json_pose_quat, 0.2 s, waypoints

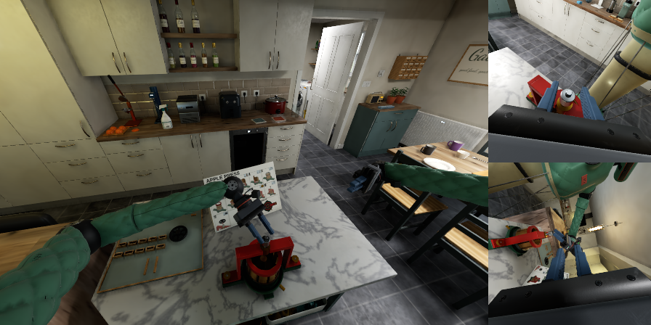R 592 -484 379, -40 91 0, 0 0 100, 20. L 486 -125 279, -70 -51 -50, -59 81 0, 42. Base. Camera 152 -15 824, 82 -8 -56, -10 -99 0
{"right": {"position": [0.592, -0.484, 0.379], "rotation": [0.145, 0.147, -0.691, -0.693], "gripper": 0.020}, "left": {"position": [0.486, -0.125, 0.279], "rotation": [0.475, 0.267, -0.824, 0.156], "gripper": 0.042}, "base": [0.000, 0.000, 0.000]}

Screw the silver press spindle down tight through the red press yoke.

{"right": {"position": [0.592, -0.484, 0.378]}, "left": {"position": [0.485, -0.126, 0.278], "rotation": [0.400, 0.281, -0.862, 0.130]}}
